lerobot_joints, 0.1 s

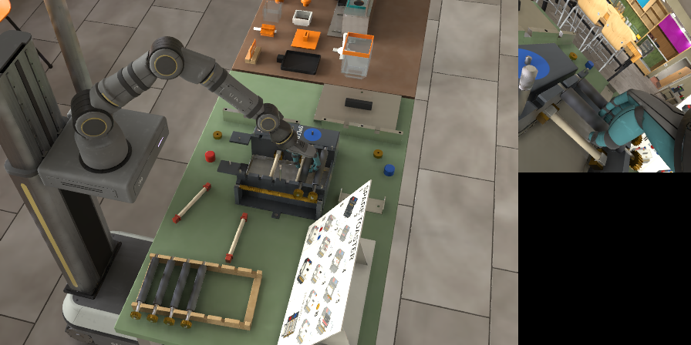R joints -30 50 -18 86 0 10 24, 611 150 99, 1 0 -100, 100 -1 1, 28, tips 13 18 105, 18 60 106, 4 56 104. Torso joints 589. Base. Camera 823 -992 1458, -19 61 -77, 96 26 -3
{"j1.pos": -30.5, "j2.pos": 50.1, "j3.pos": -18.3, "j4.pos": 85.8, "j5.pos": -0.2, "j6.pos": 10.2, "j7.pos": 23.6, "grip.pos": 35, "thumb_x.pos": 12.7, "thumb_y.pos": 17.8, "thumb_z.pos": 104.5, "index_x.pos": 17.6, "index_y.pos": 60.4, "index_z.pos": 105.8, "middle_x.pos": 3.6, "middle_y.pos": 56.5, "middle_z.pos": 103.9, "t1.pos": 588.7, "forward.pos": 0.0, "left.pos": 0.0, "turn_left.pos": 0.0}

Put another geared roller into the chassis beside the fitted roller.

{"j1.pos": -29.4, "j2.pos": 47.1, "j3.pos": -17.3, "j4.pos": 85.9, "j5.pos": -0.4, "j6.pos": 13.2, "j7.pos": 22.4, "grip.pos": 44, "thumb_x.pos": 12.6, "thumb_y.pos": 16.7, "thumb_z.pos": 104.5, "index_x.pos": 17.6, "index_y.pos": 61.3, "index_z.pos": 104.8, "middle_x.pos": 3.6, "middle_y.pos": 68.1, "middle_z.pos": 105.1, "t1.pos": 588.7, "forward.pos": 0.1, "left.pos": 0.0, "turn_left.pos": 0.0}
